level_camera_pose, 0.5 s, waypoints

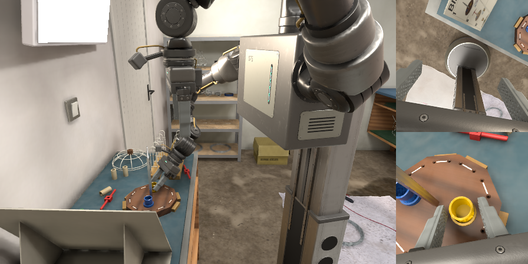R -190 563 912, -63 71 -33, -46 0 89, 46. L -39 165 524, 0 100 0, -19 0 98, 110. Base. Camera 1451, 0 34 94, 100 1 0
R452641478437571467454500589046 L490541381500600500481500598110 B500500500

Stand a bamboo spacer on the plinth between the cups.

R441627482441570459443500582039
